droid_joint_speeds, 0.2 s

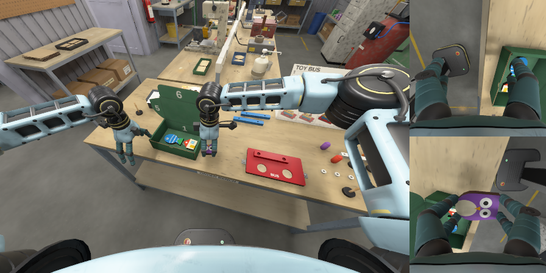R joints 103 18 -108 96 -79 75 75, 439 -15 997, 0 0 -100, -100 0 0, 66, tips 19 -40 131, 19 42 131, -19 42 131, -19 -40 131. L joints 96 66 -101 114 -91 84 35, 432 268 991, 0 0 -100, 97 -23 0, 112, tips 19 66 131, 19 -66 131, -19 -66 131, -19 66 131. Torso joints 750. Base. Head 0 52. Camera 128 0 1444, 62 0 -79, 0 -100 0

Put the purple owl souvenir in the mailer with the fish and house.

[0.00, 0.01, 0.00, 0.00, 0.00, 0.00, 0.00, 0.54, 0.000, 0.000, 0.000, 0.000, 0.000, 0.000, 0.000, 0.000, 0.000, 0.000, 0.000, 0.000, 0.00, -0.01, 0.00, 0.00, 0.00, 0.00, 0.00, 0.00, 0.000, 0.000, 0.000, 0.000, 0.000, 0.000, 0.000, 0.000, 0.000, 0.000, 0.000, 0.000, 0.000, 0.068, 0.280, -0.29, 0.00, 0.00]
